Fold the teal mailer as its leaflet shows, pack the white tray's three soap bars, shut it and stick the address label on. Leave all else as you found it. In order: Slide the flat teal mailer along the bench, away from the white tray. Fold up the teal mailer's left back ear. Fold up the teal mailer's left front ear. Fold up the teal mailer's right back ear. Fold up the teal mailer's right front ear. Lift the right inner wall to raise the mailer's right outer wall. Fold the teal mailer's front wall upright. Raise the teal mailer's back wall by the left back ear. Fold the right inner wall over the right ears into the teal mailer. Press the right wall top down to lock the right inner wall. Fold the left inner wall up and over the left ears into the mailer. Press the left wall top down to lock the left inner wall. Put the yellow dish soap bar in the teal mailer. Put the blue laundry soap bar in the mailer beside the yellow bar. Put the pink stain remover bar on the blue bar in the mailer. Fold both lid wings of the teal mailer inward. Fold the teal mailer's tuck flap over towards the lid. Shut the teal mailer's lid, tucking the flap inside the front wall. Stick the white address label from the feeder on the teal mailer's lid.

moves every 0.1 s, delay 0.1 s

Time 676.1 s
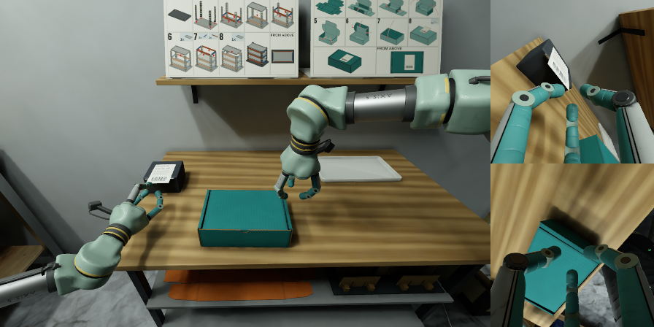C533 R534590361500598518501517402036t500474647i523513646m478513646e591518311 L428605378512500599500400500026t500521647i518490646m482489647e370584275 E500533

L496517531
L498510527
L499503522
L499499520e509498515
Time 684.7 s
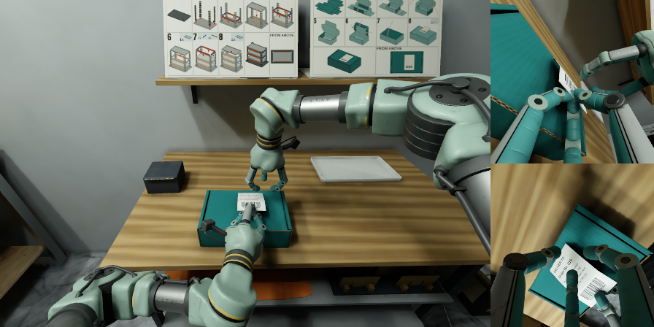C533 R515595375500599517500517401036t500474647i523513646m478513646e568524320 L506601353518510598502401510000t500509645i505499645m495499646e428613305 E500533

R483514505
R488517501
R491518499
R494520498
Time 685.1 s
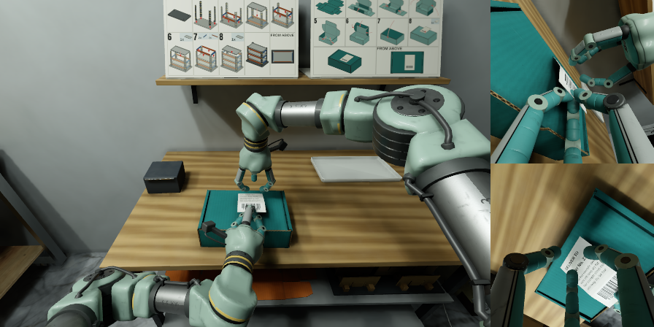C533 R508599378501599517499517401036t500474647i523513646m478513646e561528322 L506602353518511598502401510000t500509645i505499645m495499646e428613304 E500533

R496519499
R499514499
hold
Ri500500501m499501501
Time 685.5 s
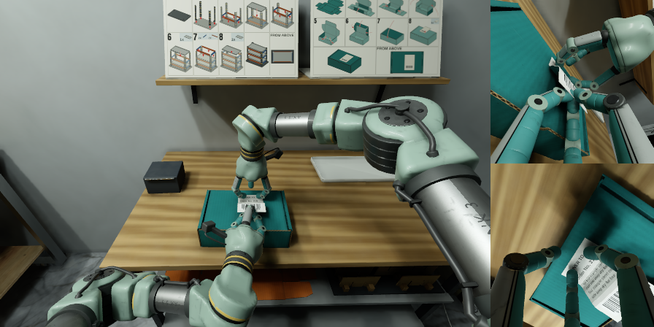C533 R506605378500599517499517401036t500474647i523513646m479512646e559532324 L506603353518511598502401510000t500509645i505498645m495499646e428613305 E500533

R501503499
hold
Rm498501502 Lt500483490i478512482m524513481
R501503501i500500502 Lt500494497i492504495m509505495
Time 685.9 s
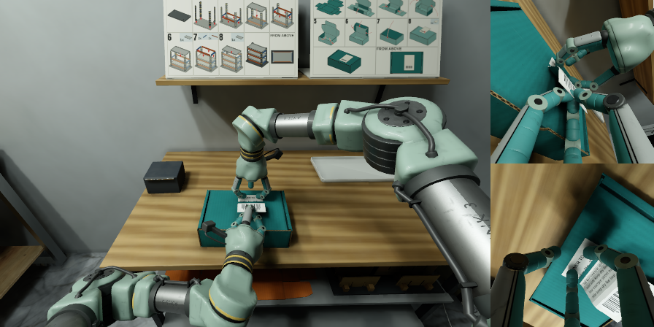C533 R506605378500599517499517401035t500474647i522513646m478512646e559532324 L506603353518511598502401511000t500509645i505498645m495499646e428613305 E500533

R501503503m498502502 Lt500501500i501500500m499500500
R501503505 Lt500502500i501499500m498499500
R501504506 L500499498500501500500t500503499i502499499m497498499
Rm497500501 L499499494500505500500i502499499
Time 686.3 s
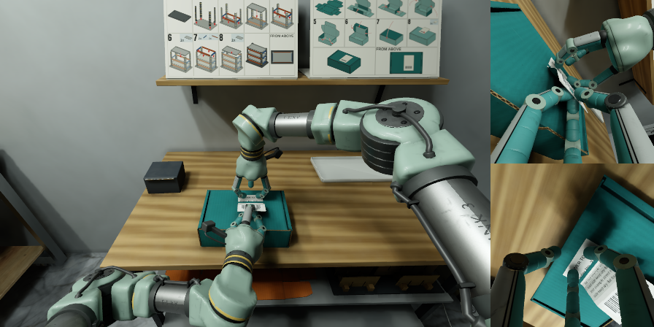C533 R506605379500599517499517401036t500474647i522514647m479514647e559533324 L506602353518510598502401510002t500512646i507497646m494498646e428613305 E500533

L497499489500509500500t500502500m497499500
R501504501501500500500m496498501 L495498486500513500500t500499500
Ri502499501 L494498484500515500500t500498500
R501504495i503498501m497497501 L491497487500519500500t500497500i500504499e451462505
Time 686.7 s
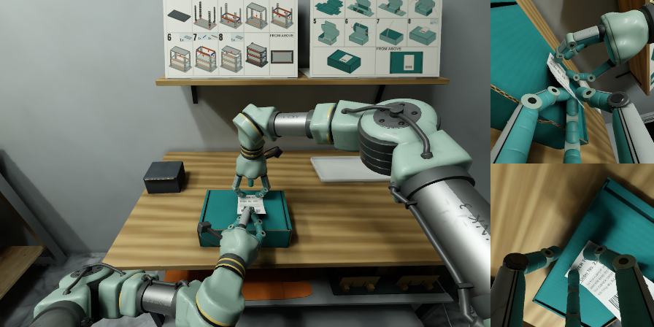C533 R506605380500599517499517401035t500474647i521513647m478514647e558533324 L505602350528511595503401510007t500513645i510494646m491496646e422610305 E500533

R500504489m497500501 L487498493500523500500t500500501i502499500m496497500
R501504484i503502501 L483497499500525500500t500502501i503498501m496497501
R501504483i503504501 L481497500500526500500i503497501m497497501
R501504481i503506501m497505502 L478497500500523500500t500502501
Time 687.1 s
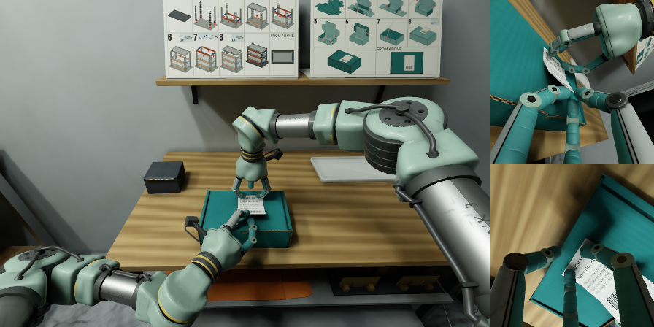C533 R506606377500598518499518402033t500474647i521508646m477508646e560532324 L501602348552510585505401509010t500513646i512494646m488494646e405596306 E500533

R501503481i504507502 L473496501500520500500m499499500
R501503482i504507502m497506502 L470496502500518500500
R501503483i503507502m497507502 L469495502499517500500
R501504483i503507502m497508502 L469495502499517500500
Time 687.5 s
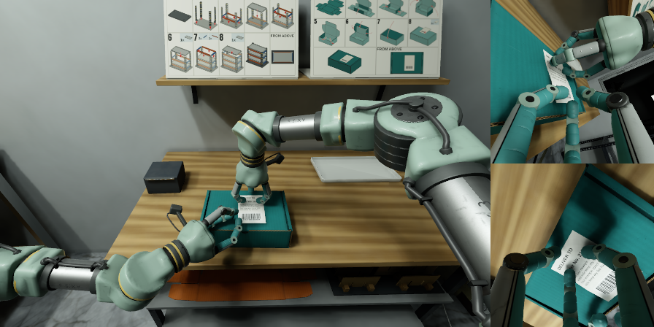C533 R506606372500598518499518402034t500474647i522510646m477509646e563530323 L493601348570510571507400507014t500515647i513493646m487493646e386581298 E500533

R501504482i503507502m497508502e504497498 L469495502499516500500
R501504478i503508502m498509502 L469496502500512501500
R501504475m498509502 L469496502500508501500
R502505472i504508502m497509502 L470495502500506500500
